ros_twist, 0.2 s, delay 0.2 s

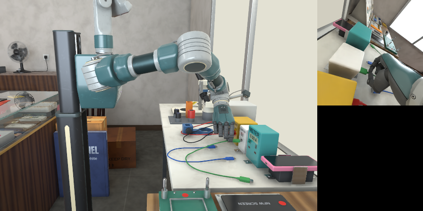R 533 -188 38, 7 -11 -99, -19 -98 9, 0, tips 15 41 107, 19 53 108, 7 44 66, -10 42 59, -22 40 54. Base. Camera 233 -970 358, 5 97 -22, 100 -5 1

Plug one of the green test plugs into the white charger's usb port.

twist: {linear: {x: 0.004, y: 0.002, z: -0.001}, angular: {x: 0.00, y: 0.00, z: 0.00}}
gripper: {position: 0.000}
thumb: {thumb_x: 0.001, thumb_y: 0.008, thumb_z: -0.001}
index: {index_x: 0.002, index_y: -0.006, index_z: -0.001}
middle: {middle_x: 0.000, middle_y: 0.000, middle_z: 0.000}
ring: {ring_x: 0.000, ring_y: 0.000, ring_z: 0.000}
little: {little_x: 0.000, little_y: 0.000, little_z: 0.000}
cmd_vel: {linear: {x: 0.000, y: 0.000}, angular: {z: 0.00}}
